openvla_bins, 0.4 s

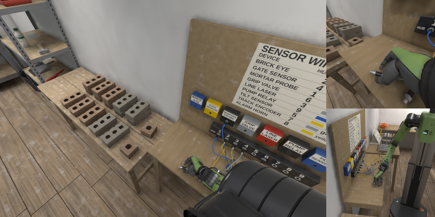R 123 328 836, -50 53 68, 23 -68 70, 15, tips 15 26 124, 15 68 125, 7 44 74, -10 40 66. Base. Head -34 46. Camera 1674, 0 -70 -72

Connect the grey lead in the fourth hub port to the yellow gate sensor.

125 134 134 129 129 129 39 128 128 128 128 128 128 128 128 128 128 128 128 128 128 128 128 128
